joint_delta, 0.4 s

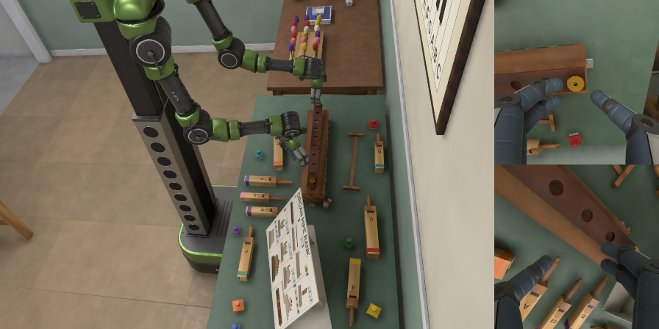R joints -16 2 82 22 -90 58, 473 -97 141, 29 -14 -95, 65 -69 31, 57, tips 0 -38 145, 12 37 147, -12 37 146. L joints -2 9 75 -41 -80 -92, 531 275 159, 1 1 -100, 18 98 1, 34, tips 0 26 145, 12 -25 146, -12 -25 146. Torso joints 838. Base. Camera 634 -1222 1481, -21 62 -76, 98 16 -14

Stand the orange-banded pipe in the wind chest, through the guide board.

R446500487405426262501t500500500i500500500m500500500 L500500500500500500499t500500500i500500500m500499500 B500500500
